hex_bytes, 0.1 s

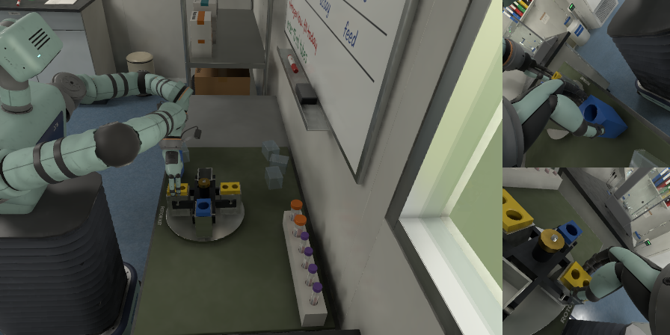R -190 673 768, 0 100 1, 9 1 -100, 34, tips 13 15 105, 18 61 105, 4 61 105. L -237 695 964, 0 100 0, 9 0 100, 51, tips 13 -7 105, 17 -70 106, 3 -71 105. Base. Camera 801, 2 61 79, 100 -4 0

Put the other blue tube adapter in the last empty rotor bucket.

8008008008008008009A38007A580C7FE83580D7FF82780D8008008008008008008C1800800800800800800800800800800800800
